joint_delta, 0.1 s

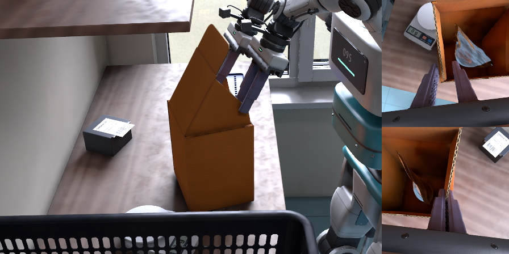R joints 129 62 -111 136 -96 76 73, 431 -219 293, 51 4 -86, 4 -100 -3, 2. L joints 146 -2 -114 107 -66 62 103, 399 -46 315, 46 3 -89, 12 -99 3, 28. Torso joints 399. Base. Camera 693 1160 1045, -11 -84 -54, -98 17 -6

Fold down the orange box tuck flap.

R499501500500499498501498 L498580542505543533413519
